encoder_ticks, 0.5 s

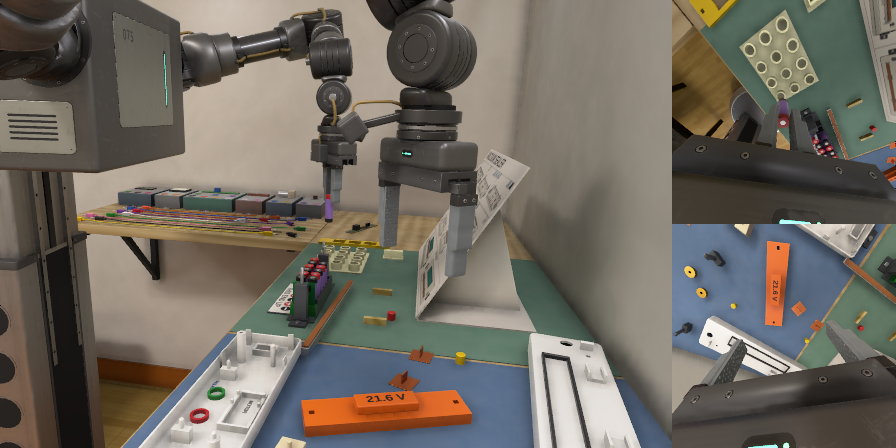R joints 116 33 -129 92 -66 20 116, 571 -321 193, 0 -1 -100, -50 86 -1, 110. L joints 109 26 -114 121 -68 7 39, 449 187 162, 0 1 -100, 60 -80 -1, 16. Torso joints 764. Camera 494 -832 337, -3 97 -23, 100 4 3
3364,2420,585,3091,1302,2280,3365,110,3289,2347,747,3423,1270,2126,2492,16,764

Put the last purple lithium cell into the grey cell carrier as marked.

3364,2420,586,3091,1301,2280,3366,110,3259,2137,788,3302,1282,2151,2594,10,764
